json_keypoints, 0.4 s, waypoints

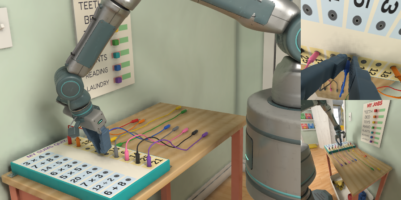R 601 17 59, -17 -35 -92, 87 -49 2, 10. Base. Camera 187 1064 535, 23 -93 -29, -97 -22 -5
{"arm": {"points": [621.5, 59.8, 168.9, 587.9, 24.5, 58.2, 614.1, 9.9, 58.9]}, "base": [0.0, 0.0, 0.000]}

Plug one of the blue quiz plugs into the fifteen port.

{"arm": {"points": [620.3, 60.2, 160.9, 592.1, 22.1, 50.2, 610.0, 12.2, 50.9]}, "base": [0.2, -0.1, 0.000]}
